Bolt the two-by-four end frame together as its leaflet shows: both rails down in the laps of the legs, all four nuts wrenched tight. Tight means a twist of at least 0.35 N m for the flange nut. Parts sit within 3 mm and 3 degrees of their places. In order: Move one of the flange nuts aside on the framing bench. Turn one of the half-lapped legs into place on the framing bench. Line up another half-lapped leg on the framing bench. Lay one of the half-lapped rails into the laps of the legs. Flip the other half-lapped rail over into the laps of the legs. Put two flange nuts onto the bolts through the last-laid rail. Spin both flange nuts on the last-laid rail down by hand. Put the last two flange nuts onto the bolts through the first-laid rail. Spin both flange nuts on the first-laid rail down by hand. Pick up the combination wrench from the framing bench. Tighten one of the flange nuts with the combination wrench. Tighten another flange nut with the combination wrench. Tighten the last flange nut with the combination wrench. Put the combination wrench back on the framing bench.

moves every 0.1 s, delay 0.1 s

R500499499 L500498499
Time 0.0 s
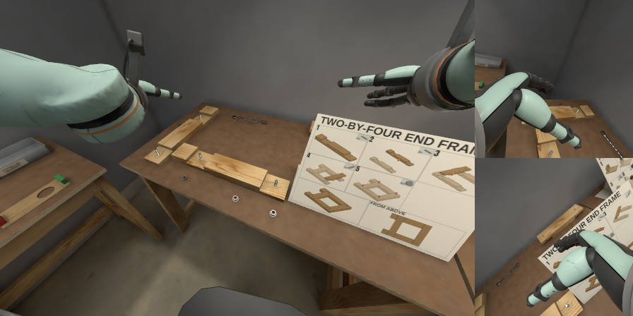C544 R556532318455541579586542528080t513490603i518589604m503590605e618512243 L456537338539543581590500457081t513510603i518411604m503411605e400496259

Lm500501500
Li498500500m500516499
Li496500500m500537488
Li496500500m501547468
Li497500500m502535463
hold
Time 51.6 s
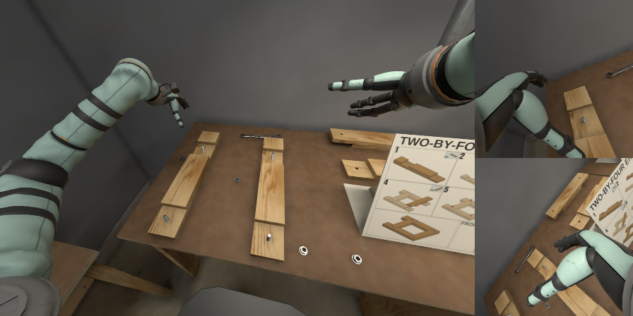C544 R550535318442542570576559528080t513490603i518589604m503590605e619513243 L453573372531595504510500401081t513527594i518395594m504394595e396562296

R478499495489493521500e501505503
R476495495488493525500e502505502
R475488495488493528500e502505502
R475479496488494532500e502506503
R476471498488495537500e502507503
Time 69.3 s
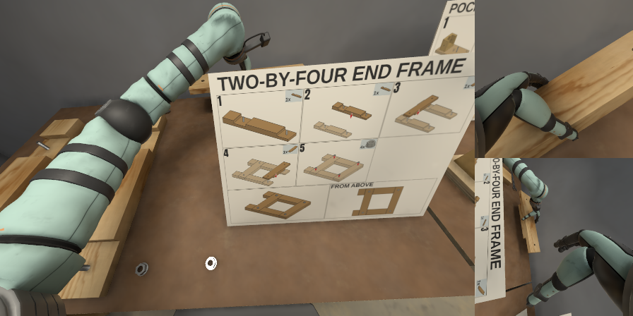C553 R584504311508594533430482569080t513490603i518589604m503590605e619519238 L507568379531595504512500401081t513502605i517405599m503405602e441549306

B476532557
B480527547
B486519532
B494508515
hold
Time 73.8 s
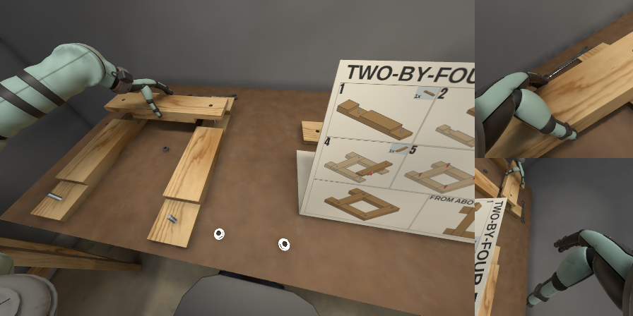C552 R585504312509594533430482569080t513490603i518589604m503590605e621519239 L438575357533594491481497402081t512502605i518405600m503405602e381543275

hold
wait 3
L501496499
hold
hold
hold
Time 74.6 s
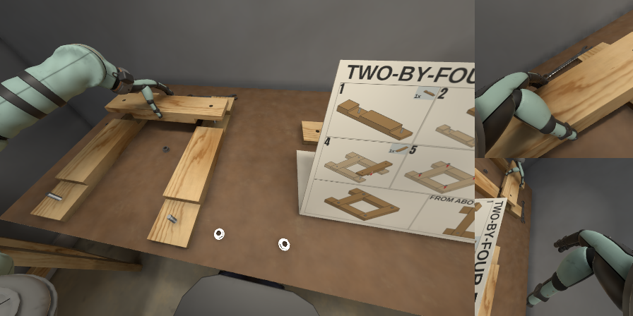C552 R585504312509594533430482569080t513490603i518589604m503590605e621519239 L438575357533594491481497402081t512502605i518405600m503405602e381543275

L501498498
L501500498
L501502498
L501502498501499501500
L500502498
L499500497500500500500
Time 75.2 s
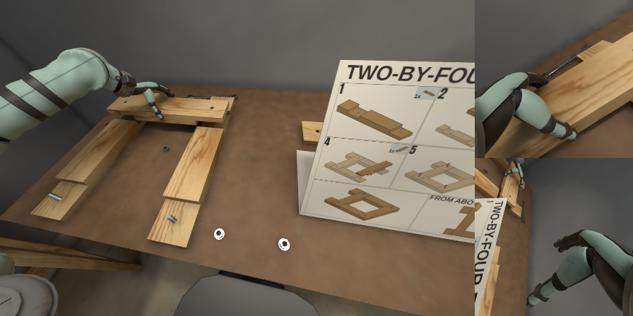C552 R585504312509594533430482569080t513490603i518589604m503590605e621519239 L438577357533594492481498402081t512502605i518405600m503405602e381544275

L499498497
L501497498
L502498499
L502498500
L502498501
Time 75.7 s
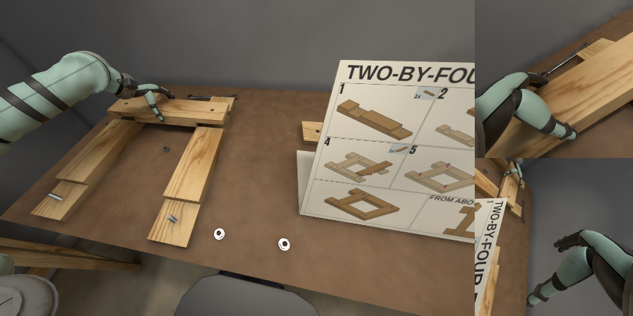C552 R585504312509594533430482569080t513490603i518589604m503590605e621519239 L438578357533594491481497402081t512502605i518405600m503405602e381544275

L500498500
L499499500
L498499499
L498498497
L500497495
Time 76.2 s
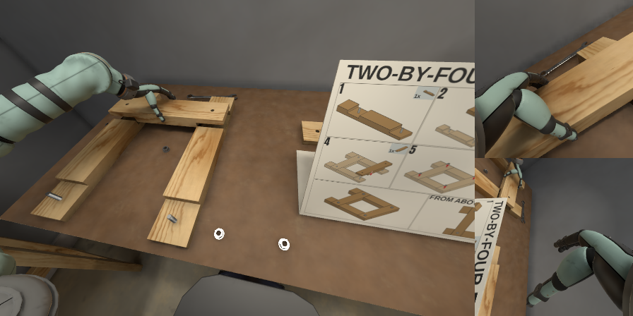C552 R585504312509594533430482569080t513490603i518589604m503590605e621519239 L438579358533594491481497402081t512502605i518405600m503405602e381545275

L501498495
L501500497
L501502498t502468500i500519505m500518503
L501501499
L502500501
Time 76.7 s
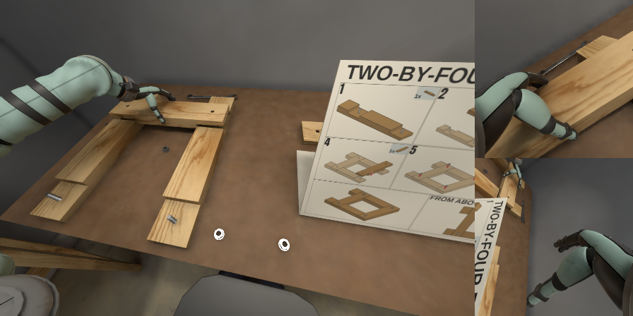C552 R585504312509594533430482569080t513490603i518589604m503590605e621519239 L438581357533594491481498402081t512502605i517405600m503405602e380545274

L502499501
L500498500
L498498499
L497498497
L498498495
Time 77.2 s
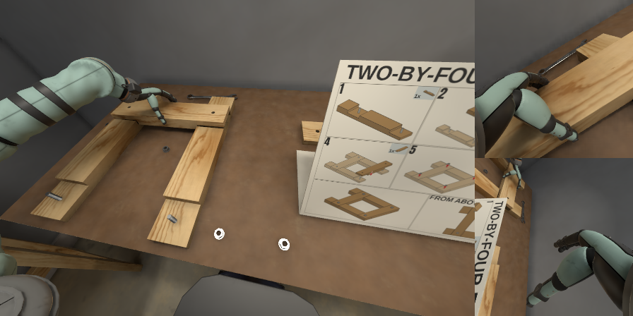C552 R585504312509594533430482569080t513490603i518589604m503590605e621519239 L438582358533594491481497402081t512503605i517406600m503406603e381546275

L500497495
L502498495
L504498497
L504498499
L502498501
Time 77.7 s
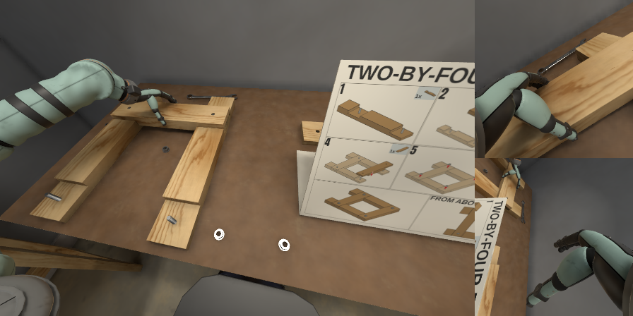C553 R585504312509594533430482569080t513490603i518589604m503590605e621519239 L438582357533594491481498402081t512502605i518405600m503405603e380546274

L501499502
L501501500
L500502498
L500503498
L500503498
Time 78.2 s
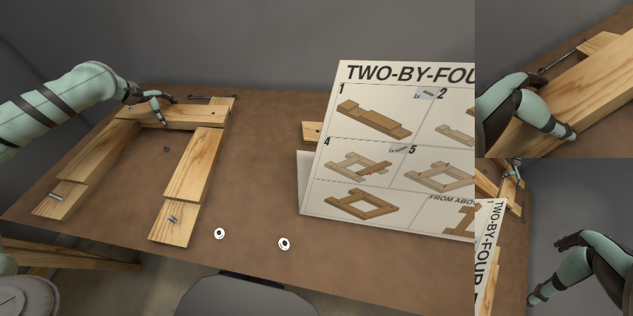C552 R585504312509594533430482569080t513490603i518589604m503590605e621519239 L438584358533594492481498402081t512503605i517405600m503405603e381547275

L500505498
L501507498
L501508498
L500498499
Lt502465499i499520505m500513501
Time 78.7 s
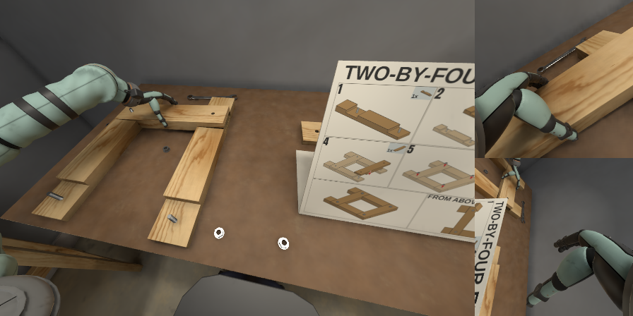C552 R585504312509594533430482569080t513490603i518589604m503590605e621520240 L438584358533594492481498402081t512502605i518405600m504405603e380547276

hold
hold
hold
hold
L501497498
L501495498
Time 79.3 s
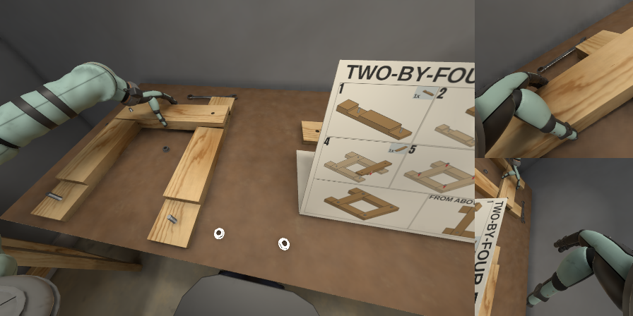C552 R585504312509594533430482569080t513490603i518589604m503590605e621519239 L438584358533594491481498402081t513502605i518405600m504405602e381547275

L500495498
L498495499
L496496499
L498497497
L500497494
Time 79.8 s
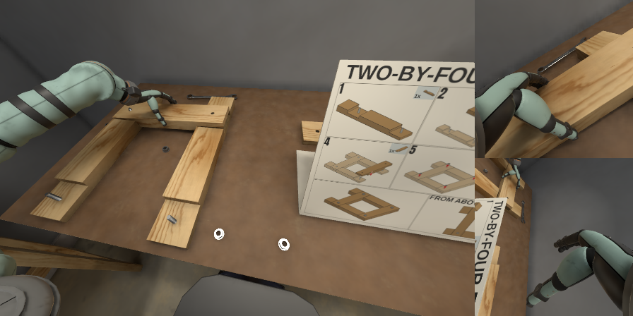C552 R585504312509594533430482569080t513490603i518589604m503590605e621519239 L438583357533594491481497402081t513502605i518405600m504405602e380546274

L502497494
L504497496t502468499i500522505m500516502
L506497498
L506497500
L504497502
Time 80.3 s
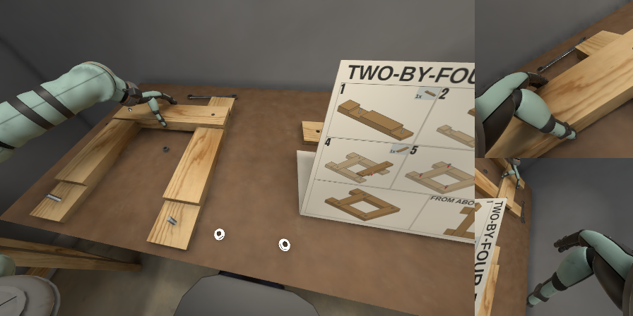C553 R585504312509594533430482569080t513490603i518589604m503590605e622519239 L439584356533594491481497402081t511501605i517404599m503404602e380546274

L502498503
L500498503
L497498503
L496498502
L496497499
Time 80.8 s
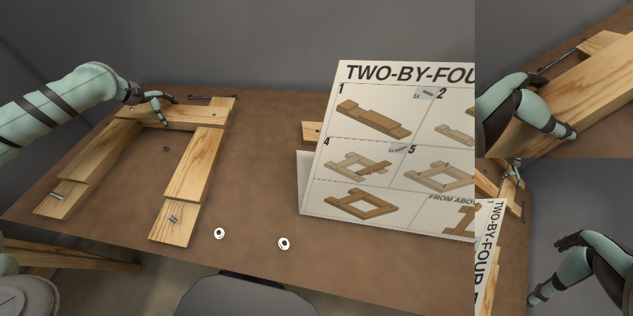C552 R585504312509594533430482569080t513490603i518589604m503590605e621519239 L438584358533594491481497402081t513502605i518405600m504405602e381547276

L496497496
L497498494
L500497493
L502497493
L504497495
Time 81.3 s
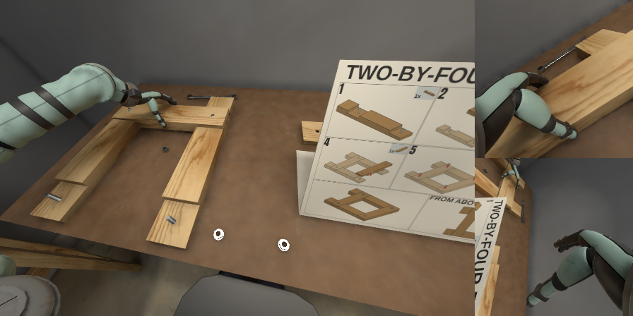C553 R585504312509594533430482569080t513490603i518589604m503590605e621519239 L437584357533594491481497402081t513501605i518404599m504404602e380546273

L506497498
L506497500
L504497502
L502497504
L501498503
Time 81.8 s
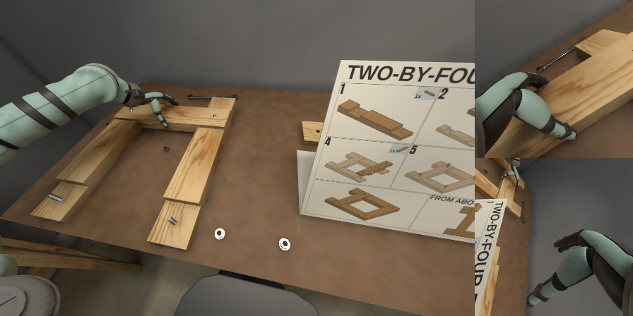C552 R585504312509594533430482569080t513490603i518589604m503590605e622519239 L439585357533594491481497402081t511502605i518405600m503405602e381547275

L499500500
L498501498t504466499i499520505
L498502498
L499501498
L499500498
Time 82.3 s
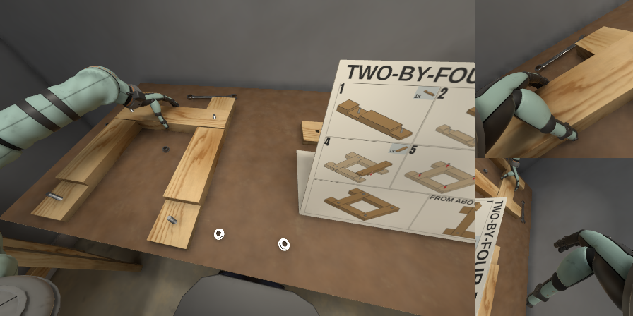C552 R585504312509594533430482569080t513490603i518589604m503590605e621519239 L438586357533594491481497402081t512502605i518405600m503405602e380548274

hold
hold
L500497499500500500500
hold
hold
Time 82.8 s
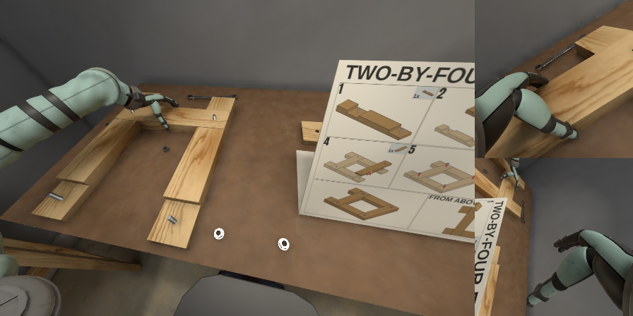C552 R585504312509594533430482569080t513490603i518589604m503590605e621519239 L438587357533594491481498402081t514501605i518405600m504405602e380548275

hold
Lt501467499
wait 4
L500498499t500478501i499513504m500510502
Lt500495501i500503502m500502501
L500498499500500500500t500501500i500499499m500499499
Lt500501500i500499499m500499499
Lt500501500i500499498m500498498
Lt500501500i500498498m500498498
Lt500506498i500492494m500494495
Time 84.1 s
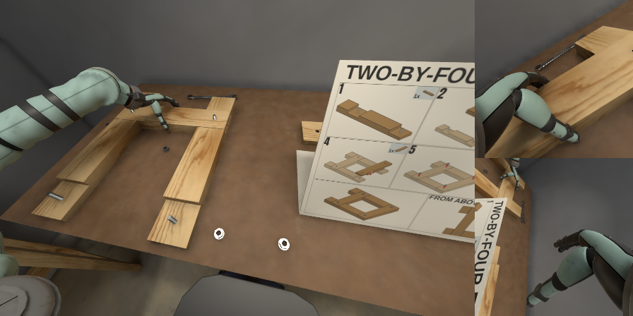C552 R585504312509594533430482569080t513490603i518589604m503590605e621519239 L438587358533594491481498402081t513505605i518402598m504402601e380548275

Lt500518492i500489493m500489492
Lt502522487
Lt501516491i500495497m500496497
Lt498506495m500501501
Lt498501499i499500500m500503502
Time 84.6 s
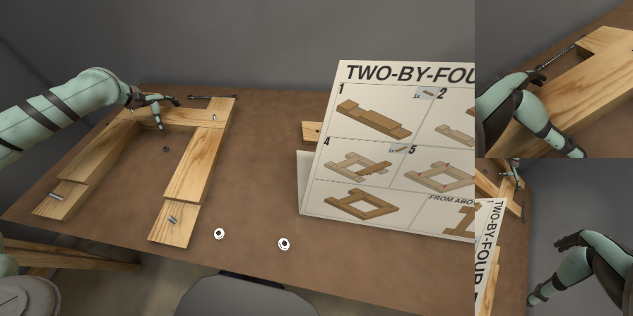C552 R585504312509594533430482569080t513490603i518589604m503590605e621519239 L438587358533594491481498402081t514526595i518391591m504392593e380548275

Li500502502m500502502
Li500503503
Li500504503
hold
hold
hold
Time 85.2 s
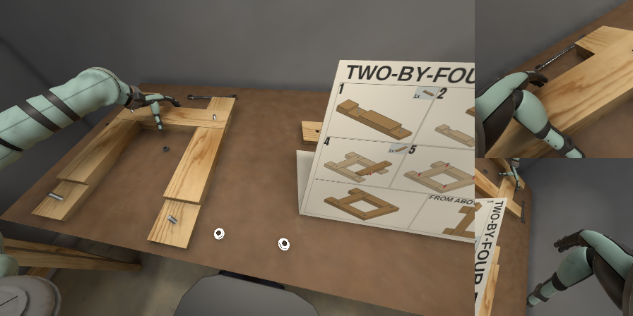C552 R585504312509594533430482569080t513490603i518589604m503590605e621519239 L438587358533594491481498402081t512526594i518395594m504395595e380548275

L500498498500499500500e502493503
Le501486501
L500498499e502486502
Le503489503
hold
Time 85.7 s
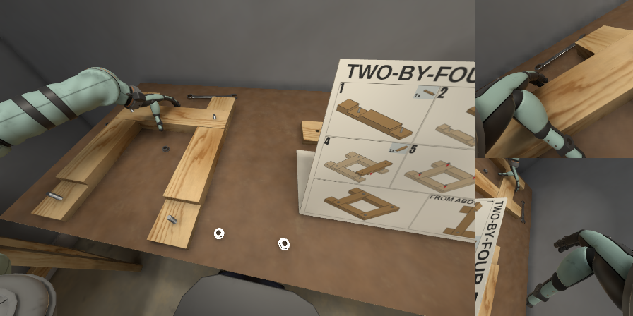C552 R585504312509594533430482569080t513490603i518589604m503590605e621519239 L438587357533594492482498402081t513526594i518395594m504395595e380543275

hold
hold
hold
L500495499t500498501i500502502m500503502
L500491498i500501501m500502501
L501484498t500488506i500508504m500505502
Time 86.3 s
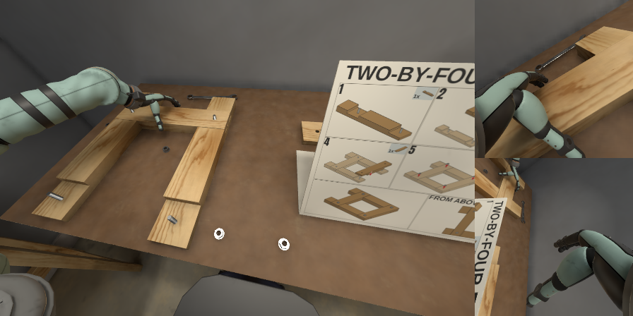C552 R585504312509594533430482569080t513490603i518589604m503590605e621519239 L438586357533594492482498402081t513526594i518396595m504396596e381541275

L504477498t500498501i500501500m500501500
L511473497t500493503i500506503m500503501
L520472495500500499500t500504498i500498500m500499501
L531475494500500498500t500498501i500501501m500501501
L539481492500500498500t501490504i500506502m500504501
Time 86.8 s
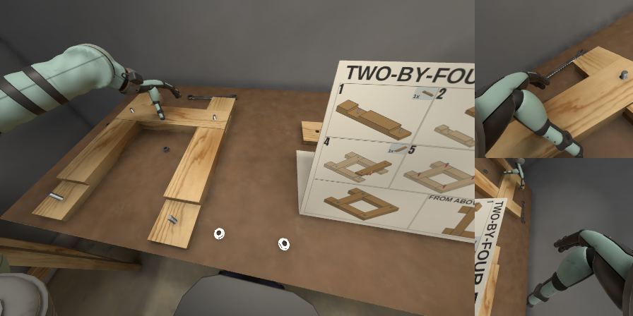C552 R585504312509594533430482569080t513490603i518589604m503590605e621519239 L445574356534594492482498402081t512520597i518400597m504398598e382538276

L546487490500500497500t500503499i500501500m500501500
L549492490500500497500t500506497i500497498m500498499
L550495490500500497500
L551498490499500497500i500497499m500498500
L551499489500500497500e525502522
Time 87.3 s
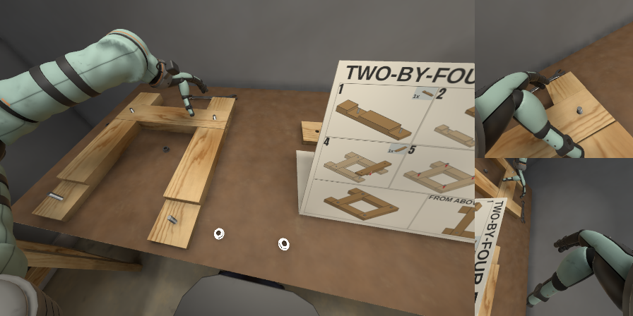C552 R585504312509594533430482569080t513490603i518589604m503590605e621519239 L471569352538592491482498402081t513523596i518399596m504398597e390539285

L551498489500499496500
L551499489500500496500
L550502490500500497500
L550504490500500497500
L550505490500500496500
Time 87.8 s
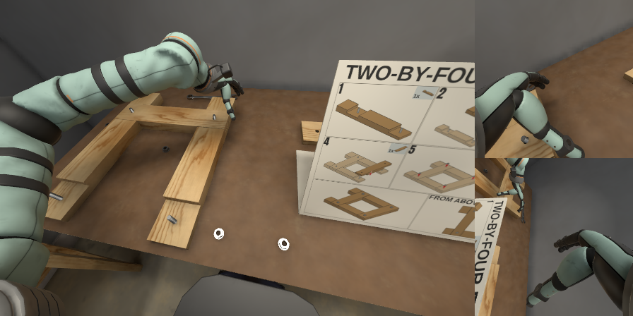C552 R585504312509594533430482569080t513490603i518589604m503590605e621519239 L500570346543590491483498402081t513523596i518399596m504398598e406540297

L548507490500499496500
L547508490
L545509490500500497500
L542510491500500497500
L539510492501500497500
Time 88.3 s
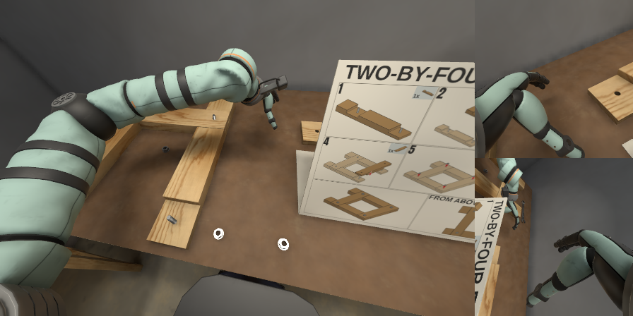C552 R585504312509594533430482569080t513490603i518589604m503590605e621519239 L527575341548587490483499401081t513523596i518399596m504398598e427545305

L535511492501500497500
L530510493
L524507495500499498500
L516504496
L508502497
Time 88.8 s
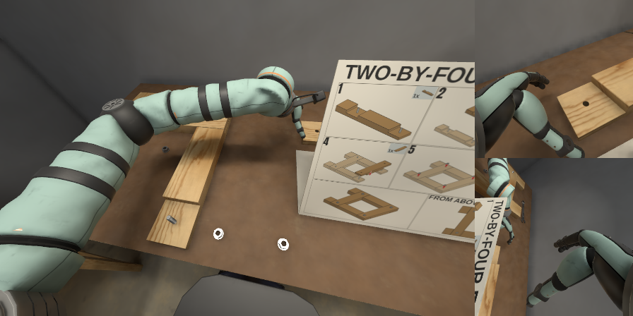C552 R585504312509594533430482569080t513490603i518589604m503590605e621519239 L545581338551585491484499401081t513523596i518399597m504398598e443550307

L503500498
L500499499500500499500
hold
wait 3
L498498500
L497498500
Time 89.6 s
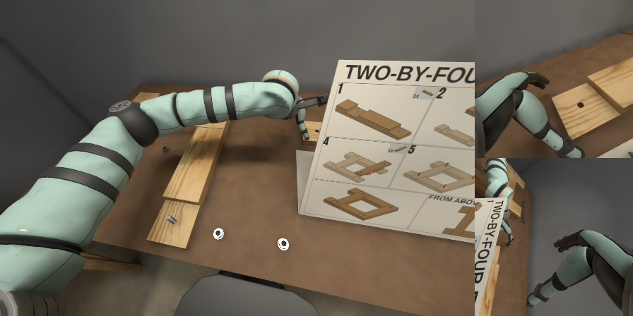C552 R585504312509594533430482569080t513490603i518589604m503590605e621519239 L547581338552585491484500401081t513523596i518399596m504398598e446551306

hold
hold
hold
L501502499
L503506499
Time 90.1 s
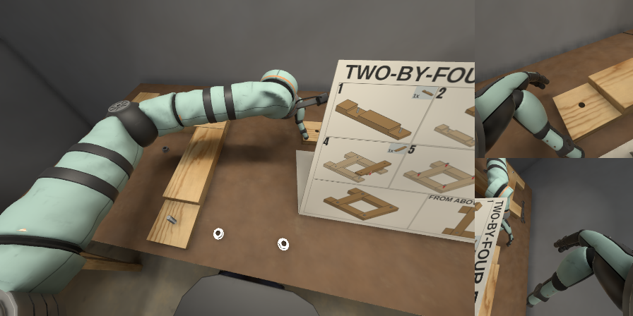C552 R585504312509594533430482569080t513490603i518589604m503590605e621519239 L546582338552585491484500401081t513523596i518399596m504398598e445551306

L505510498
L507514498
L507514498
L506512498
L504507498
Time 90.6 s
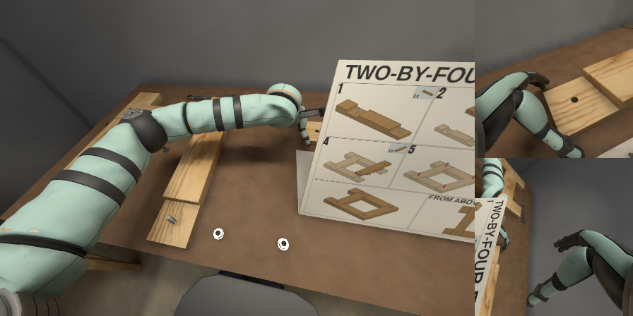C552 R585504312509594533430482569080t513490603i518589604m503590605e621519239 L550589338552585491484499401081t513523596i518399596m504398598e449555306

L502503498
Le503499500
L499499499
hold
hold
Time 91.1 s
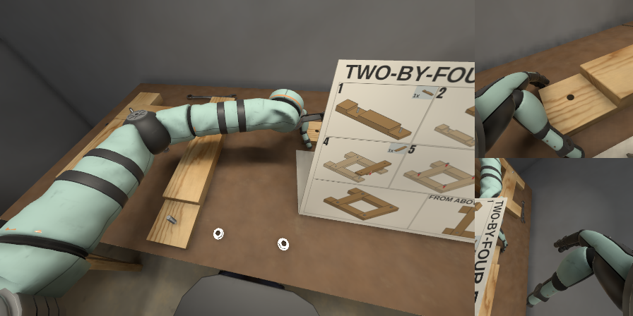C552 R585504312509594533430482569080t513490603i518589604m503590605e621519239 L551591337552585491484500401081t513523596i518399596m504398598e450556306

Lt500495503i500505503m500505503
hold
Li500504503m500505503
Li500503502m500505503
Lt500498501i500504503m500505503
Li500505503m500505503
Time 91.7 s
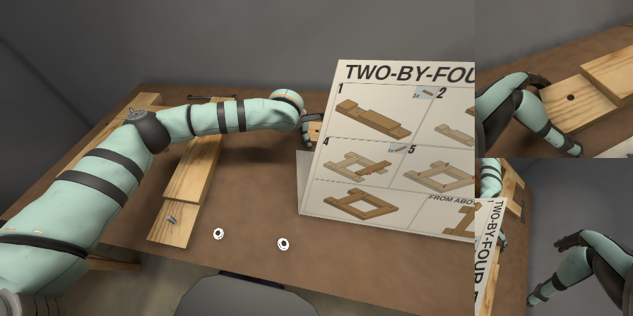C552 R585504312509594533430482569080t513490603i518589604m503590605e621519239 L551591337552585491484500401081t513518599i518404600m504403602e450556306

Lt500498501i500505503m500506503
Lt500498502i500506503m499507503
Lt500497502i500502500m499507502
Lt500497502m499507501
Lt500494503m499507501
